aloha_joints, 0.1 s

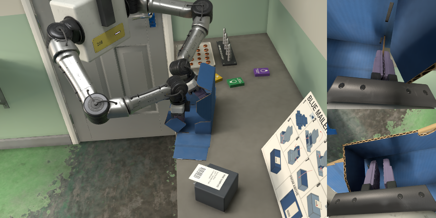R joints 56 23 -69 88 60 -94 32, 534 -90 864, -1 1 -100, -43 90 2, 12. L joints 83 22 -114 103 46 -81 120, 534 98 881, 49 24 -84, -42 91 1, 2. Torso joints 360. Base. Camera 1242 -997 1776, -53 61 -59, 80 59 -11
[1.456, 0.383, -1.988, 1.803, 0.801, -1.410, 2.086, 0.02, 0.976, 0.403, -1.202, 1.539, 1.043, -1.645, 0.564, 0.13, 0.360, 0.000, 0.000, 0.000]

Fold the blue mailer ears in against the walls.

[1.452, 0.381, -1.989, 1.797, 0.802, -1.400, 2.078, 0.00, 0.974, 0.405, -1.202, 1.512, 1.044, -1.631, 0.539, 0.00, 0.360, 0.000, 0.000, 0.000]
